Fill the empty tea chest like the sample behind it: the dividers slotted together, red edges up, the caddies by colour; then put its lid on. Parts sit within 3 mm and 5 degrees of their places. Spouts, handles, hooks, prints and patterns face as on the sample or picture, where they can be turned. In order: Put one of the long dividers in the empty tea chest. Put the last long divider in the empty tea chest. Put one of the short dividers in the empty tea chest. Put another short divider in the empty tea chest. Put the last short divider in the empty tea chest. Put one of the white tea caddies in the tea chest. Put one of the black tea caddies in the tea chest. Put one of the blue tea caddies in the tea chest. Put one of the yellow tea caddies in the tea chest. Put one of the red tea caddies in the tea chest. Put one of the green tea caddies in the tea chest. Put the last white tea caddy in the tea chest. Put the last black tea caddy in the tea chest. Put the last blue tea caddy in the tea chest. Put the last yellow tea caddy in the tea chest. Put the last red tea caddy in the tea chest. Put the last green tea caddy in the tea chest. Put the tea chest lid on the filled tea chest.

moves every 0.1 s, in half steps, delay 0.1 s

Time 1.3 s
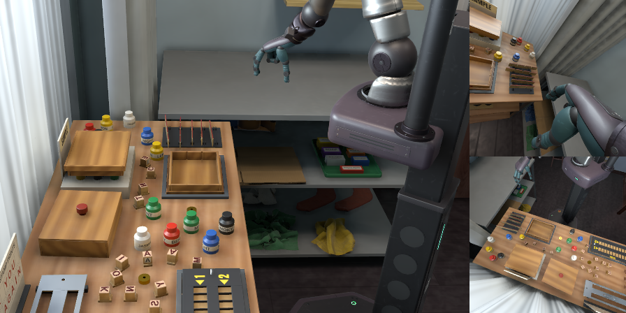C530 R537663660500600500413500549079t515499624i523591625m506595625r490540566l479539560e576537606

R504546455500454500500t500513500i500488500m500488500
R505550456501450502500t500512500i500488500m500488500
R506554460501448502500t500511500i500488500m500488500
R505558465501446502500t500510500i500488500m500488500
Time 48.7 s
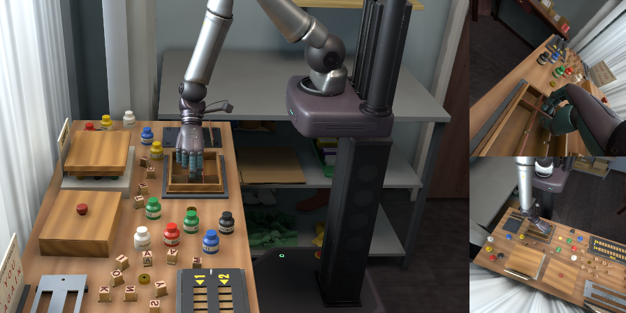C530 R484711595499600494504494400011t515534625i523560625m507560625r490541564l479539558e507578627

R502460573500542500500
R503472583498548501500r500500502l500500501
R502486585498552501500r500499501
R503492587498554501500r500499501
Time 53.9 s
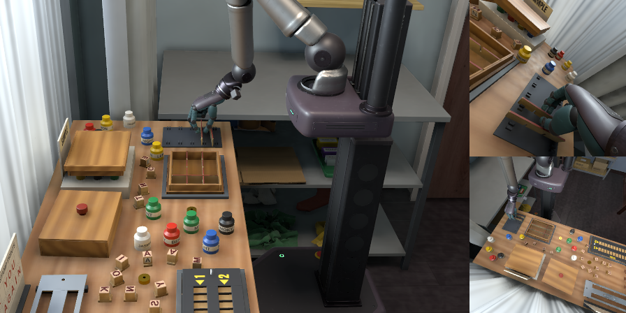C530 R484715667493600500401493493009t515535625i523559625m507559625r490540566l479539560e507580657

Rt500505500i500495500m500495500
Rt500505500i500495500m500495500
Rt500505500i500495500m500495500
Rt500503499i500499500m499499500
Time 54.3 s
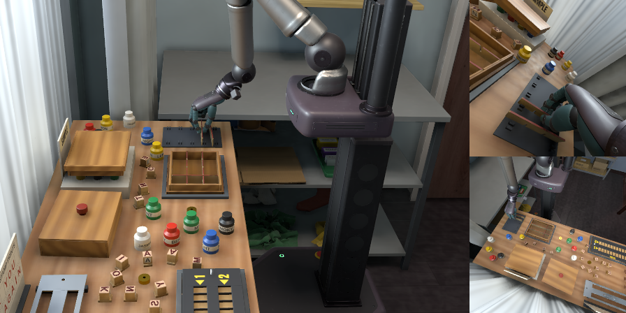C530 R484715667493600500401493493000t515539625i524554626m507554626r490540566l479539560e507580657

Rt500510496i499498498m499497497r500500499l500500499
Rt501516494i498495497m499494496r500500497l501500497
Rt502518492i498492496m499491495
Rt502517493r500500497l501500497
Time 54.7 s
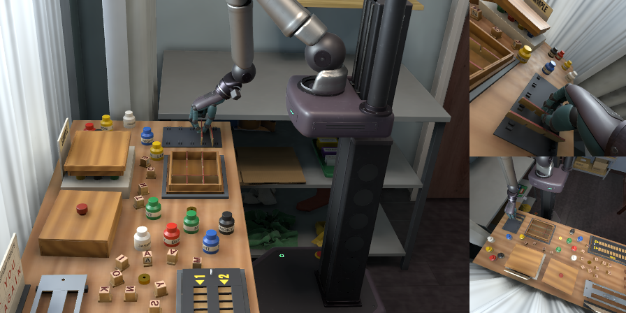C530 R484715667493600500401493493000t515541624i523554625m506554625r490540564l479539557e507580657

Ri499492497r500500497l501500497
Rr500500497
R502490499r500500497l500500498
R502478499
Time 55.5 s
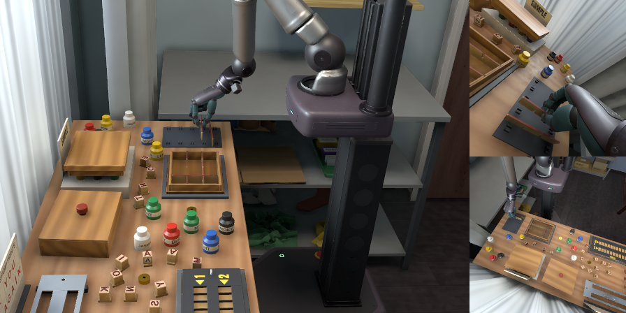C530 R484707665493600499401493487000t515541624i524554625m506554625r491541557l479540552e515571656

R501452443500452500500
R501470432499448498500
R500482427500446500500i498492497r500501499l500501499
R501488424500446500500
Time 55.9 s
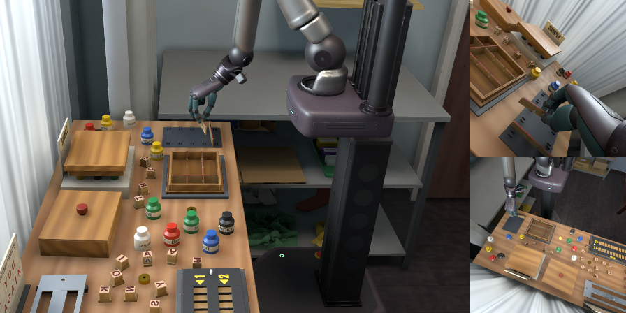C530 R484701656494600498407493463000t515541624i524554625m506554625r490542557l479541551e521566653

R498492423500444500500
R498496423500444500500
R501498424500444500500
R500500422498446501500
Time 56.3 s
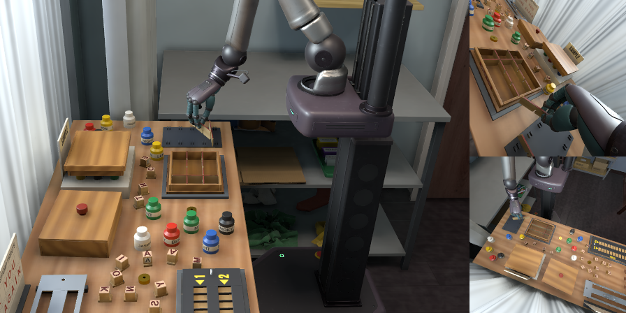C530 R483700644495600496422493437000t515541624i523554625m506554625r490542556l478542551e521565650

R501498424498446501500
R500498422499446498500
R498498423500446500500
R500500422500446500500
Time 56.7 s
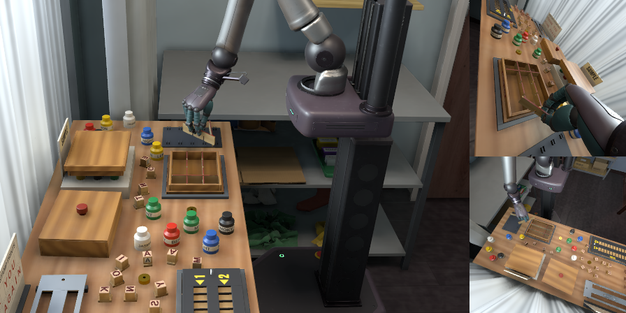C530 R483700632496600495443494418000t515541624i523554625m506554625r490542556l478542551e519566647

R498500423500446500500
R500500422500446500500
R499498425500444500500
R501498424498444501500
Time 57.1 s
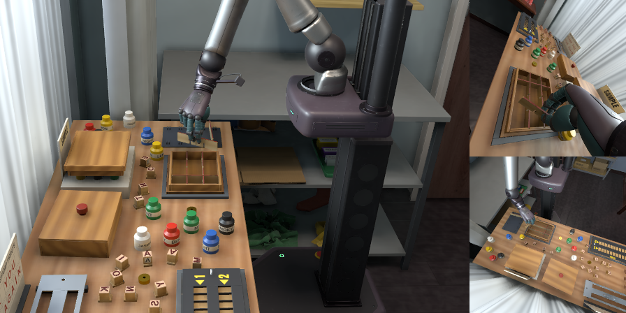C530 R483700620498600494469494405000t515541624i523554625m506554625r490542556l478542551e517567642

R500500422498446501500
R500504420500448500500
R499514431500454500500
R499524450500468500500
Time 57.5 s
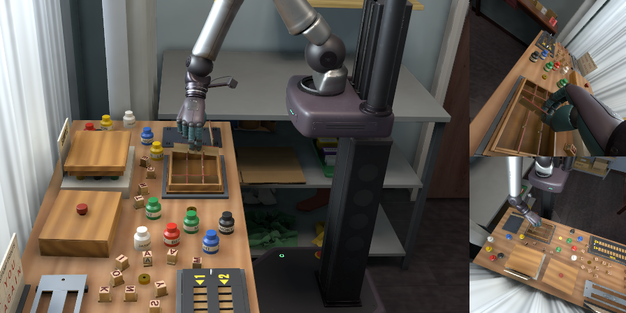C530 R483700608500600494497494400000t515541624i523554625m506554625r490542556l478542551e514570635

R500526473500480500500
hold
R503510497
hold
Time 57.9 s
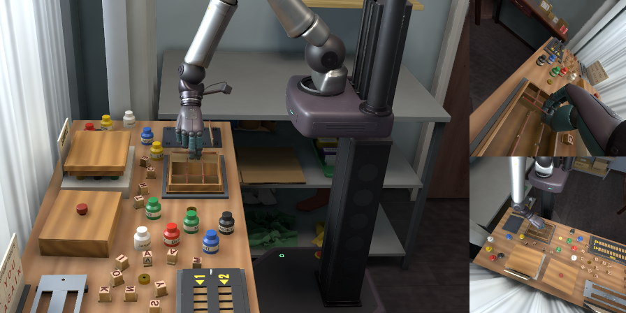C530 R483704605500600494505494400000t515541624i523554625m506554625r490542556l478542551e511573633

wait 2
R501498502
hold
Rt501516494i498491497m500492496r500501499l501499502
hold
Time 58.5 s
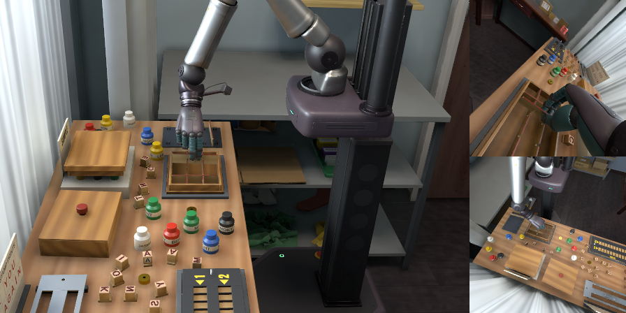C530 R483704605500600494505494400000t515541624i523554625m506554625r490542556l479541551e511573633

hold
Rl501499501
hold
Rl501499501
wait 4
R503502501
R503506501
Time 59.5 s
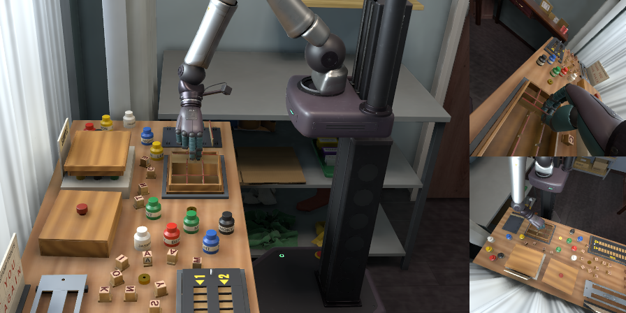C530 R483704605500600494505494400000t515541624i523553625m506554625r490543556l479539553e511573633

R501510504501498497500
R501512504
R501514504501496497500
R503512501
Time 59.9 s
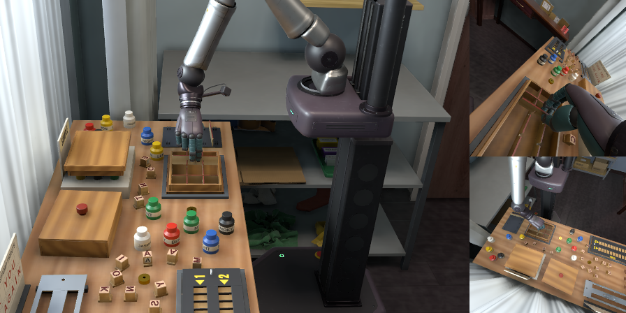C530 R483706605501600494506494400000t515541624i523553625m506554625r490543556l479539553e509575633

R503512501
R503512501
R501512502
R501512502
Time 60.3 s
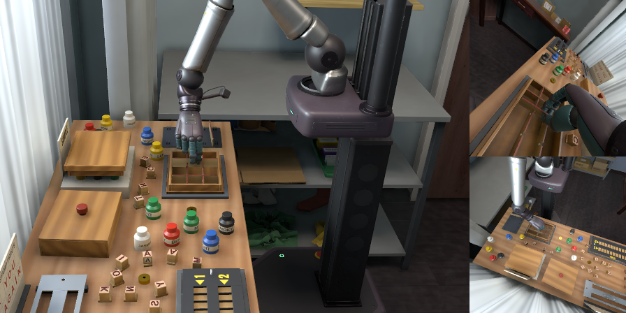C530 R483708605502600494507494400000t515541624i523553625m506554625r490543556l479539553e508576633

R501514502
R503514501
R503514501
R503514501
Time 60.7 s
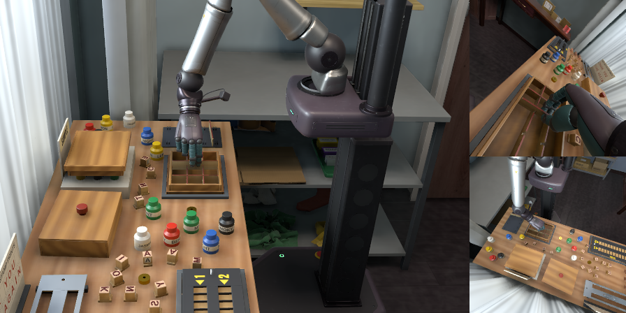C530 R483710605502600494507494400000t515541624i523553625m506554625r490543556l479539553e506578633

R501514502
R501514502
R501514502
R503514501
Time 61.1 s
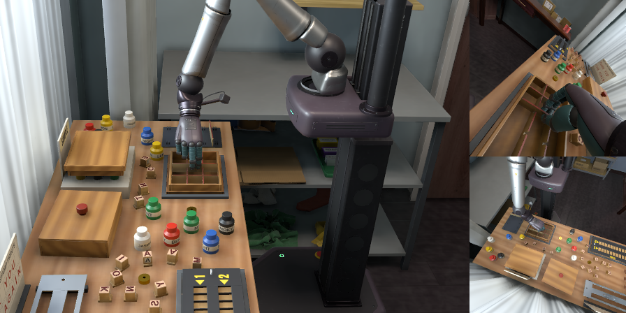C530 R483712605502600494507494400000t515541624i523553625m506554625r490543556l479539553e505580633

R503514501
R503514501
R503512501
R503508501
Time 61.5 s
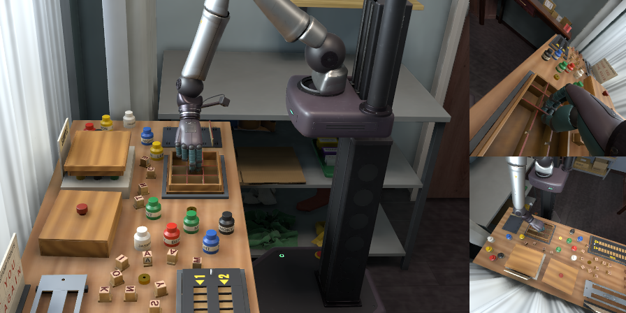C530 R483715605502600494507494400000t515541624i523553625m506554625r490543556l479539553e503581634

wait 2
Rt501514495i499493497m499493497l500499501
Rt500506498i499497499m500497499
Rt500499500i500501500m500501500l500501500
Rt500497500i500503500m500503500l500501499
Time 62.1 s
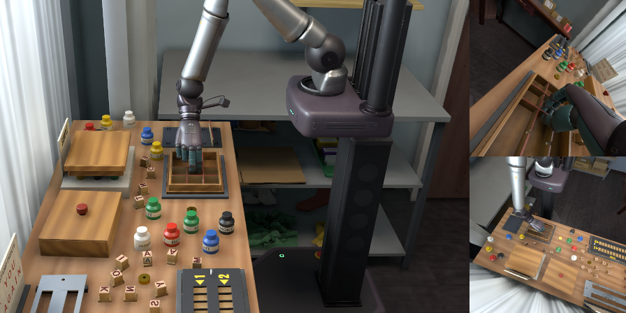C530 R483715605502600494507494400000t514539624i523554625m506554625r490543556l479539554e503582634

Rt500496500i500505500m500505500
Rt500495500i500506500m500506500r500498503l500500502
Ri500504500m500503500r500498506l500500503
Ri500501500r500499505
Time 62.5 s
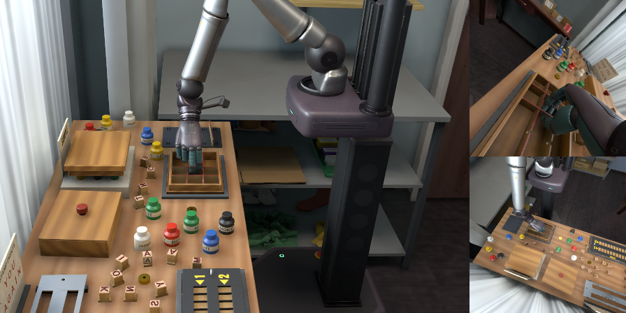C530 R483715605502600494507494400010t514534624i523560625m506560625r490541558l478539555e503582634

R503496501r500499502
R503484501r500499505l500500502
R503468503500502500500
R504454518500514500500
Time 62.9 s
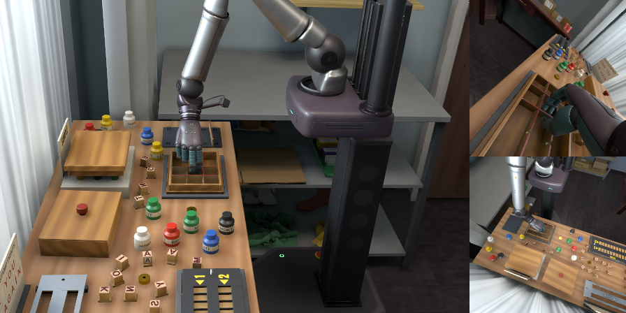C530 R483714605502600494507494400011t514534624i523560625m506560625r490540564l478539557e504580633

R508450537500528500500l501500502
R509456556501540502500r500500501
R513468567501548502500
R514482571501550502500
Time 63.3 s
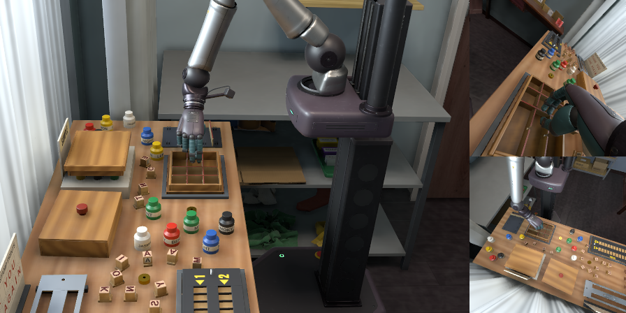C530 R484707612500600494490494401011t514534624i523560625m506560625r490540566l479539559e510574637

R513490574500552500500
R513496574498552501500
R513498574498552501500
R513498574500552500500
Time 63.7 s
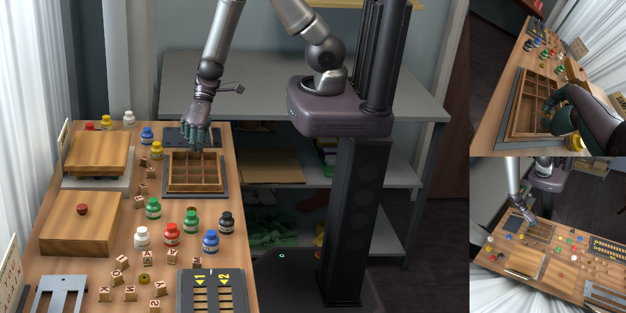C530 R485706622498600494463494407011t514534624i523560625m506560625r490540566l479539559e513571644

R515498573500552500500
R515500573500550500500
R515500573501552502500
R513500574501552502500
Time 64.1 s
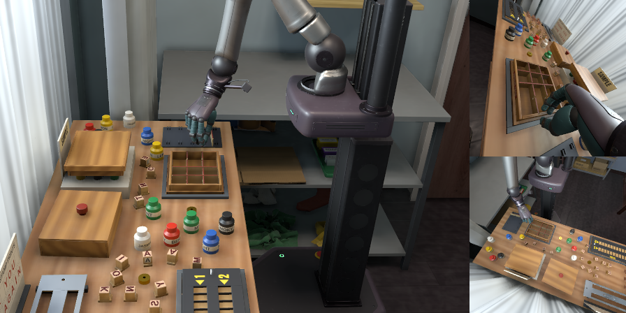C530 R487706633497600494440494420011t514534624i523560625m506560625r490540566l479539559e515570650

R515498573501552502500
R514498571500550500500
R514498571500550500500
R512500572500552500500
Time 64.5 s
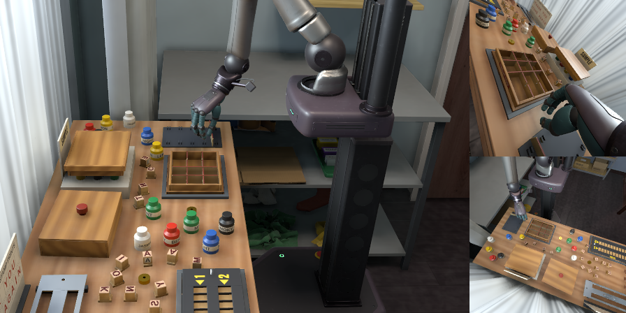C530 R489706645495600496421493440011t514534624i523560625m506560625r490540566l479539559e516569654

R512500572500552500500
R515500573500552500500
R515500573503552501500
R515502573503550501500
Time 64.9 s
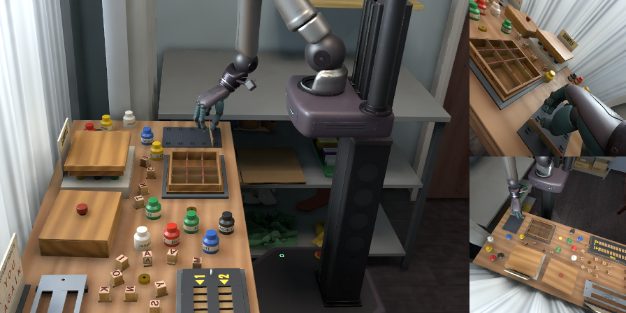C530 R490706656494600497407493464011t514534624i523560625m506560625r490540566l479539559e517570658

R514506571501550502500
R511516560500540500500
R509524541500526500500
R507524521502514499500
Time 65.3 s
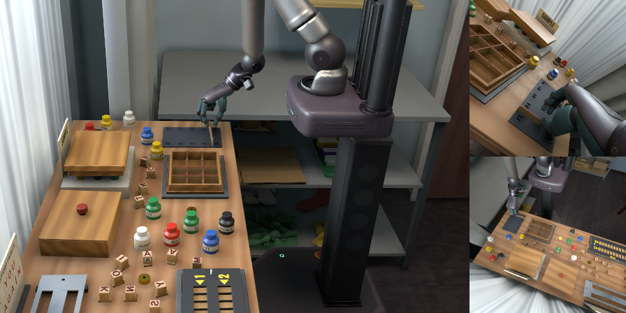C530 R492708665493600498401493486011t514534624i523560625m506560625r490540566l479539559e516572661

hold
hold
R503502501
hold
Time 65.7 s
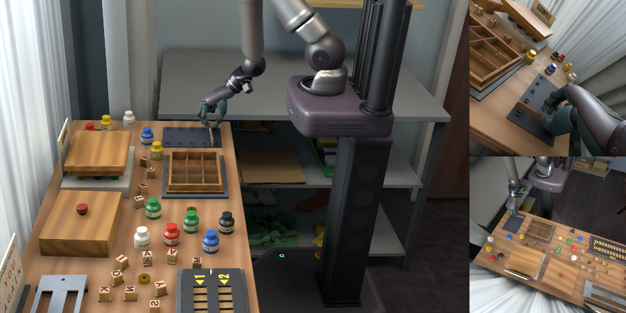C530 R492710666493600500401493488011t514534624i523560625m506560625r490540566l479539559e514574661

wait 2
R500502500498500501500
R499506498
R499512498
R500516500
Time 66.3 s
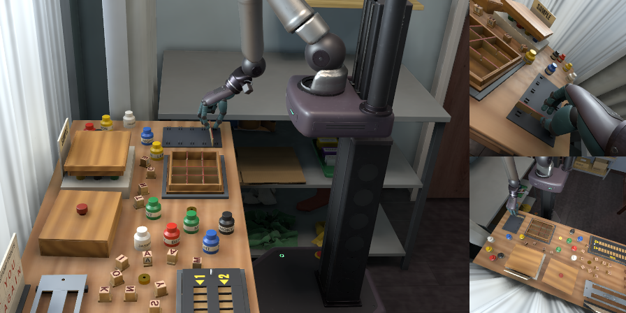C530 R492711666493600499401493488011t514534624i523560625m506560625r490540566l479539559e513575662

R500518500
R500520500
R502518499
R502514499
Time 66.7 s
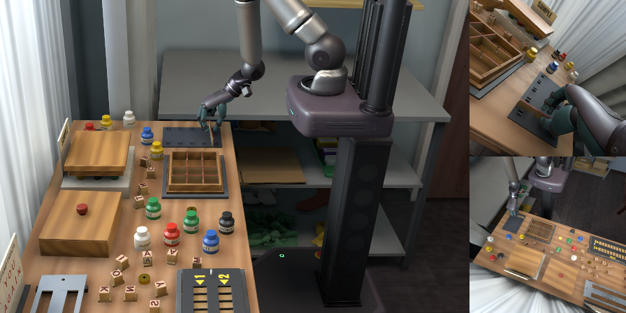C530 R492714666493600499401493488011t514534624i523560625m506560625r490540566l479539559e510578663

R502510499
hold
hold
hold
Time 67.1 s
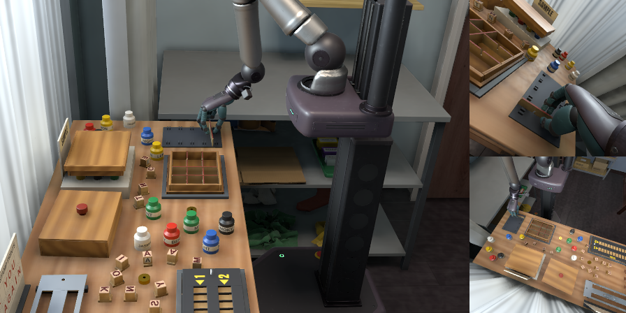C530 R492715666493600499401493488011t514534624i523560625m506560625r490540566l479539559e509580663

hold
Rt501505500i500496500m500496500
hold
Rt500505500i500495500m500495500
Rt500505500i500495500m500495500
Rt500505500i500495500m500495500
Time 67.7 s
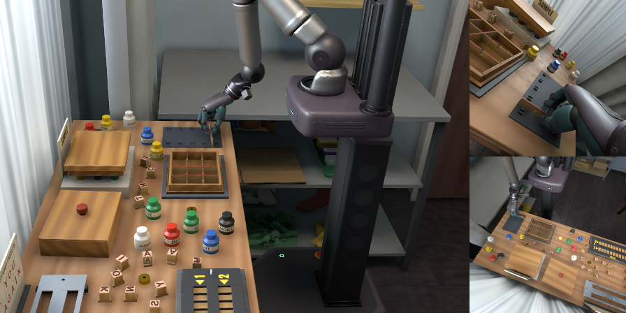C530 R492715666493600499401493488002t515538625i523555626m506555625r490540566l479539559e509580663

Rt500504498i500499499m500499499
Rt501510496i499497498m500497498r500501498l500500499
Rt502517493i498494497m500494496r500500497l500500497
R503498501t502517493i498492497m500493496
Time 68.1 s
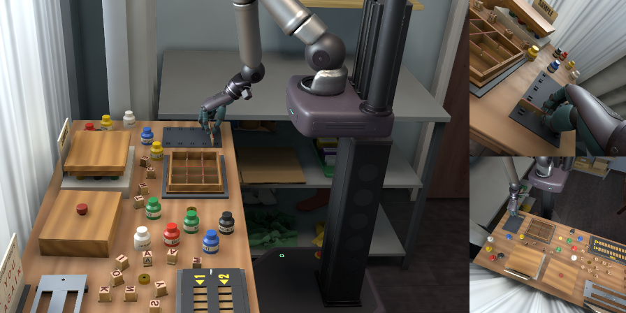C530 R492715666493600499401493488000t515540624i524554625m506554625r490540565l479539559e509580663

Ri498491497m499492496r500500497l501500498
R503490501r500500497l501501498
R502480499l501501498
R501460497500496500500r499500497l500500498
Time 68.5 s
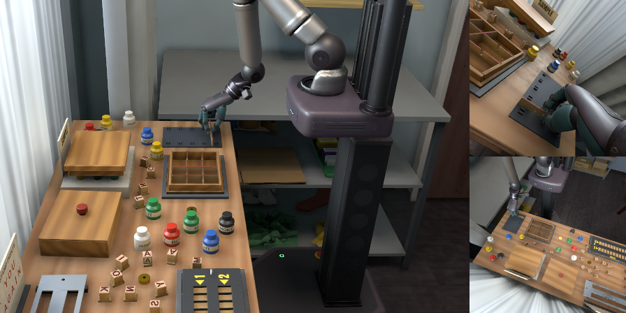C530 R492714666493600499401493488000t515541624i523554625m506554625r491540561l479540555e510579663

R501438491500488500500l500500498
R500430481500476500500r500501497l500500498
R497436470500464500500
R493450458500454500500r500501498l500501498
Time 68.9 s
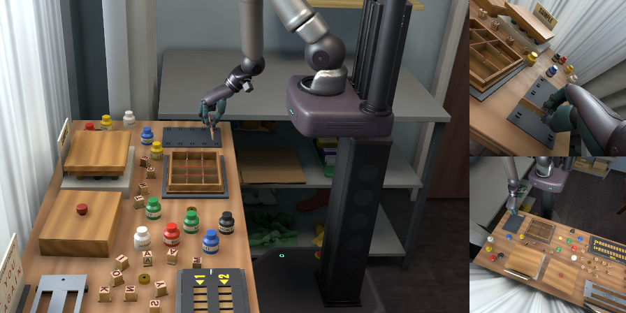C530 R492706665493600498402493481000t515541624i523554625m506554625r490540558l479540553e519569660

R490466449500450500500
R488476443500448500500
R489484440500446500500r500501499
R489490439500446500500
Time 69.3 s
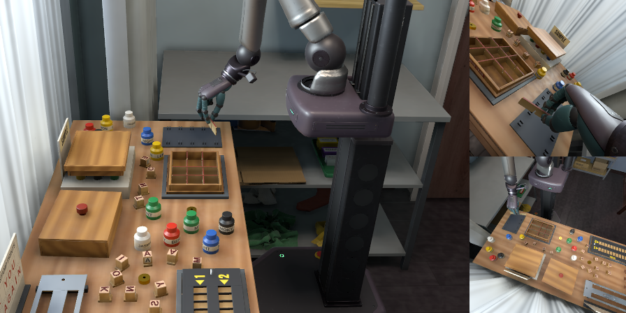C530 R490701657494600497410493457000t515541624i523554625m506554625r490541557l478541551e523565658

R490494436500446500500
R488496437500448500500r499502499
R488498437500448500500
R488498437500448500500
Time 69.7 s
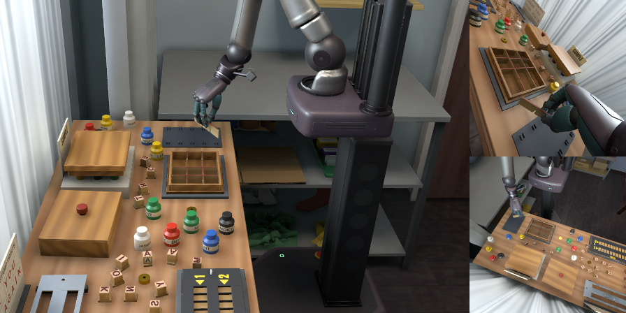C530 R488700647495600496426493433000t515541624i523554625m506554625r490543556l478541551e522565655

R489500439500446500500
R490500436500446500500
R488500437498446501500
R488498437498448501500
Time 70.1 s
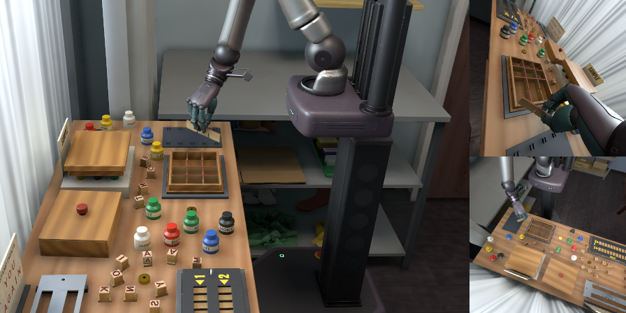C530 R486700637497600495448494415000t515541624i523554625m506554625r490543555l478541551e520566651

R489498439498448501500
R491498438500448500500
R490498436500446500500
R487500435500446500500
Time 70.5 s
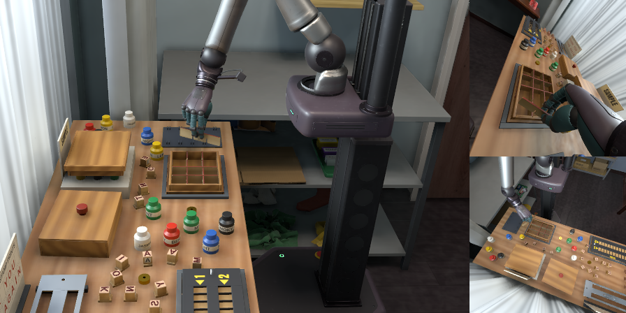C530 R484700628498600493473493404000t515541624i523554625m506553625r490543555l478541551e517568646

R487506435500448500500
R491514444500456500500
R493524460500468500500
R497526478500480500500
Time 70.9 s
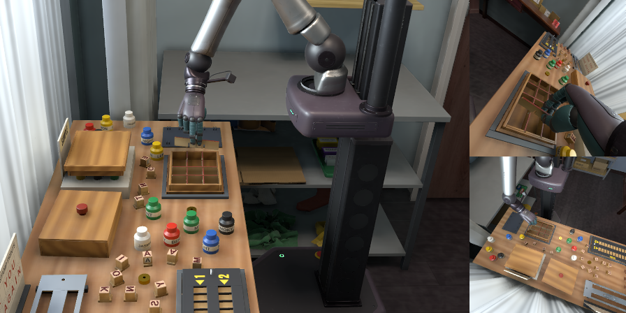C530 R482701618500600493499493400000t515541624i523554625m506553625r490543555l478541551e512571641

Rt501515494
hold
hold
hold
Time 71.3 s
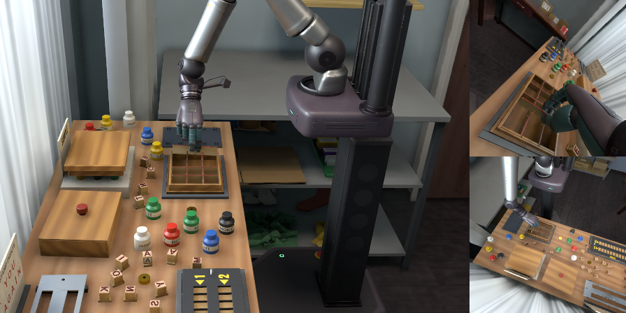C530 R482704616501600493505493400000t515540624i523553625m506553625r490543555l478541551e510573640

Rm500493497l501499502
hold
hold
Rl501499501
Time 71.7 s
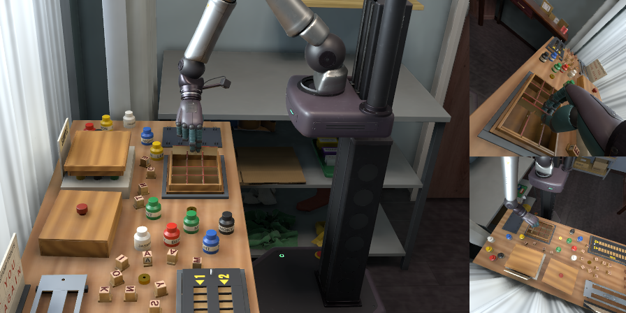C530 R482704616500600493505493400000t515540624i523553625m506553625r490543556l479539553e510573640

hold
Rl501499501
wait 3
R503502501
R501506502497498499500
R501512502496498499500
R499514504495496497500
R501514504495496497500
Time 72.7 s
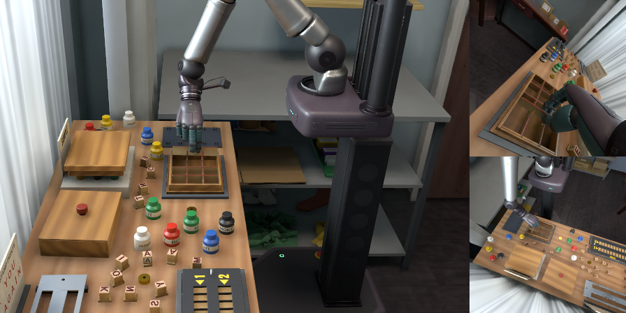C530 R482705616501600492506492401000t515540624i523553625m506553625r490543556l479539553e509575641

R501512504
R501512502
R503512501498500501500
R501512502
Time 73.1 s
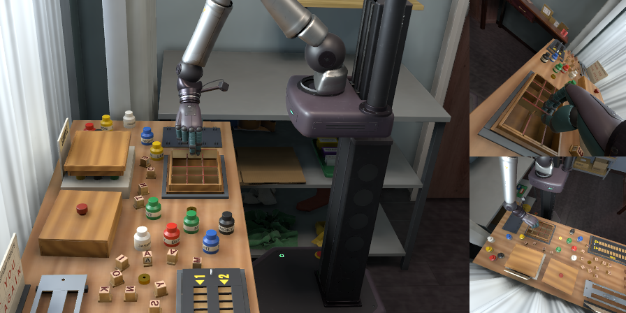C530 R482707616502600490508490401000t515540624i523553625m506553625r490543556l479539553e507577642

R501512502
R501514502
R502514499
R502514499
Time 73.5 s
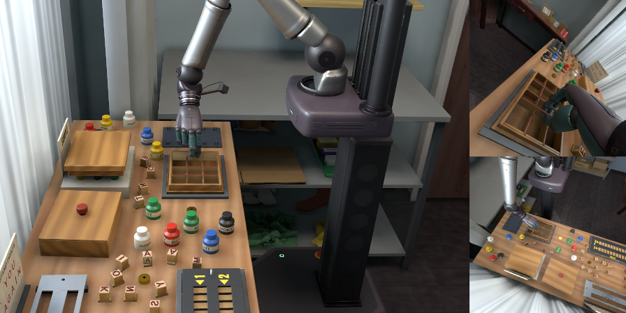C530 R482709616502599490507490401000t515540624i523553625m506553625r490543556l479539553e505579642

R502514499
R501514502
R501514502
R503514501
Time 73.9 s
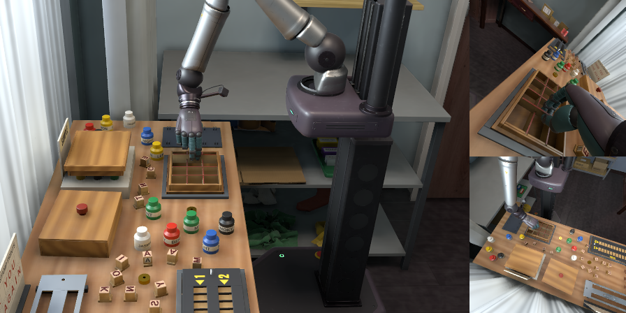C530 R482711616502599490507490401000t515540624i523553625m506554625r490543556l479539553e504581643

R503514501
R502514499
R500514500
R502512499
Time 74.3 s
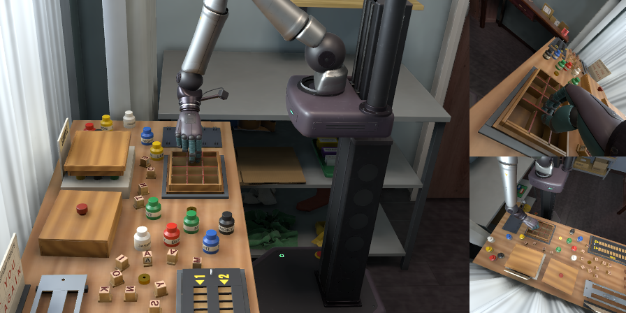C530 R482714616502599490507490401000t515540624i523553625m506554625r490543556l479539553e502582643

R503510501
hold
hold
hold
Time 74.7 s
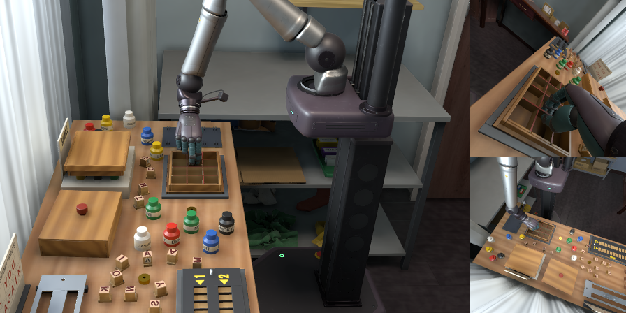C530 R482715616502599490507490401000t515541624i523553625m506553625r490543556l479539553e502583643

Rt501511496i499494498m500495498l500499501
Rt500503499i500498499m500498499
Rt500499500i500501500m500501500l500501500
Rt500497500i500504500m500504500l500501499
Rt500495500i500506500m500506500r500500501l501500500
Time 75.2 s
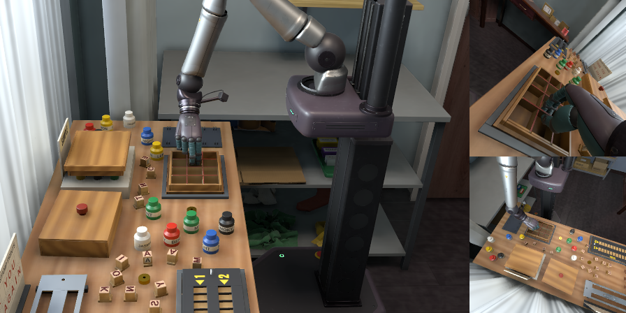C530 R482715616502599490507490401001t515539624i523554625m506555625r490544556l478539553e502583643

Rt500489500i500510500m500510500r500498503l501499502
Rt500492500m500507500r501496505l501499503
Ri500504500r500499504l500501504
Rr500499503l500501503
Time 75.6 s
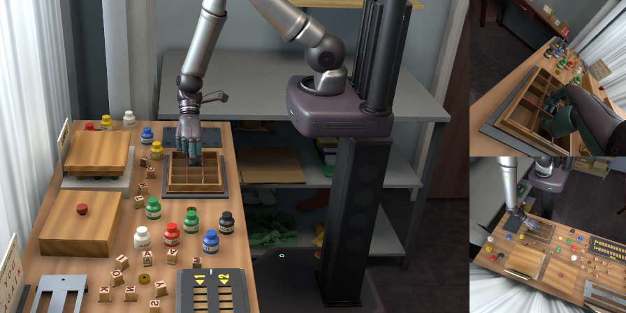C530 R482715616502599490507490401019t515529624i523564625m507564625r490541559l479538556e502584643

Rr500500502l500501503
R500494500r500500502
R500478500r500500502
R500458494500502500500r500500502
